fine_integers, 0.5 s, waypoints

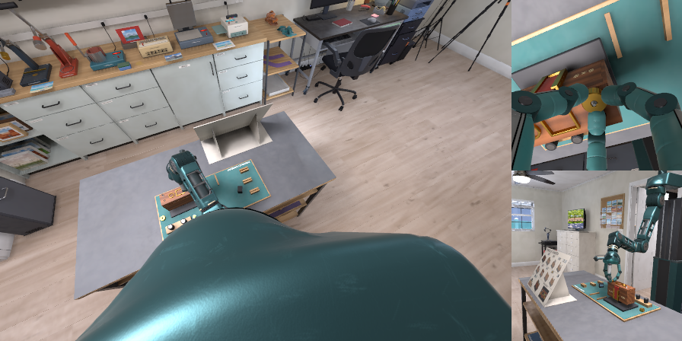R 522 145 136, 0 0 -100, -72 -69 0, 17, tips 0 -18 152, 12 7 151, -16 9 152. Base. Camera 92 -24 858, 46 -17 -87, -35 -94 0
52239,14488,13633,-28891,12299,67,1741,0,-1830,15167,1237,714,15102,-1596,922,15202,0,0,0

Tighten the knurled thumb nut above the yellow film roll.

52267,14543,13623,-28266,13670,66,241,0,459,13870,-1115,-616,13464,1194,-873,13202,-2,1,1
